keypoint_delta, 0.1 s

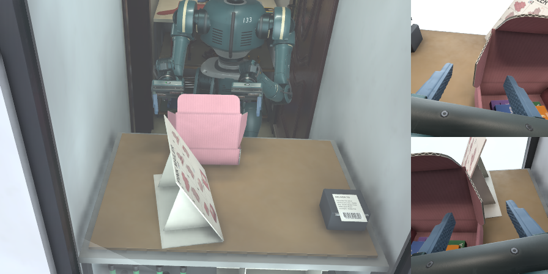R -96 769 1268, 13 38 -92, -98 -10 -18, 80. L 173 770 1278, -10 37 -92, -99 9 14, 80. Base. Camera 1769, 2 57 82, 100 -4 0

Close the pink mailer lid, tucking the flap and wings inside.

R491493497509518516519493492 L508494498492517514483491492 B500500500
